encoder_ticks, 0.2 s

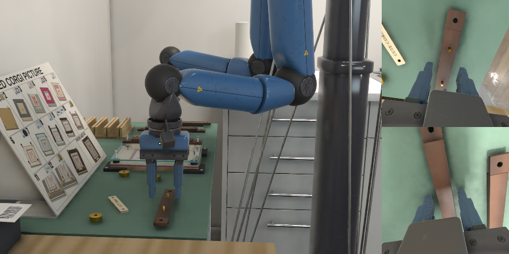R joints 24 -8 106 0 -98 -22, 362 -339 23, 0 0 -100, -3 -100 0, 42. L joints 31 -16 116 0 -101 -121, 299 349 44, 0 0 -100, -100 0 0, 42. Torso joints 739. Base. Camera 176 1348 418, 7 -97 -23, -100 -7 0
2317,1960,3251,2049,933,1797,42,2402,1871,3373,2046,900,669,42,739,0,0,2048

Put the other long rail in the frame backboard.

2317,1960,3235,2049,951,1797,42,2403,1870,3372,2046,900,669,42,739,0,0,2048
